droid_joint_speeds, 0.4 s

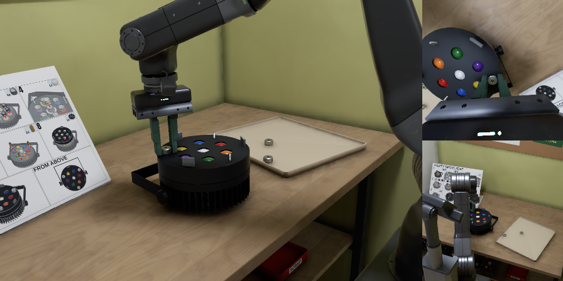R joints -26 34 77 0 69 -128, 553 165 118, 0 -1 -100, 44 90 -1, 22. Torso joints 401. Base. Camera -49 677 414, 64 -69 -34, -74 -67 -4

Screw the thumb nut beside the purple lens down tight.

[0.01, 0.00, 0.00, 0.01, 0.00, 1.97, 1.00, 0.000, 0.000, 0.000, 0.000]
